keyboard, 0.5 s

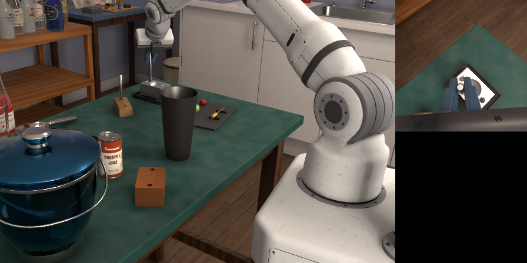R -140 392 1443, -19 81 56, 95 1 31, 9. Base. Camera 530, 2 41 91, 100 -4 0

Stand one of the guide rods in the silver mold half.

> a9 f16 w25 x9
